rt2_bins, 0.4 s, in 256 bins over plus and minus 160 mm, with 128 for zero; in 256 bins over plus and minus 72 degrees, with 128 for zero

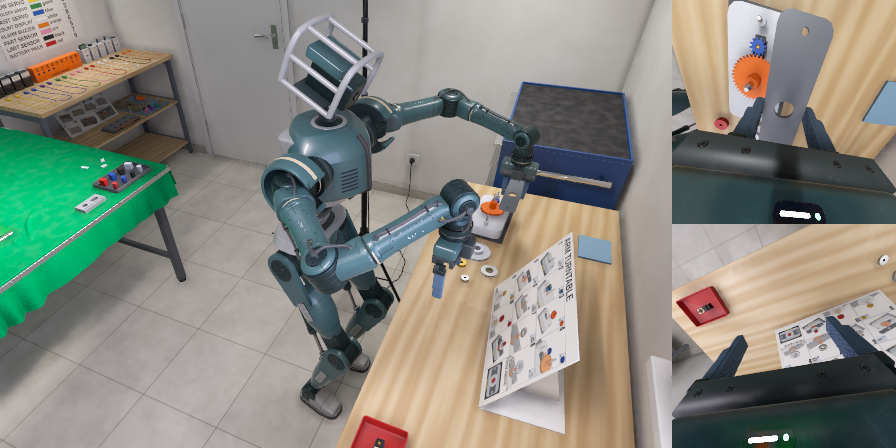R 487 -251 317, 0 0 -100, 0 100 0, 110. L 501 411 149, 0 1 -100, 100 4 0, 53. Base. Camera 669 -992 1037, -42 67 -61, 86 51 -3

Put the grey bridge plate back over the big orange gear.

0 128 128 128 128 128 128 0 89 132 124 128 128 128 156 128 128 128
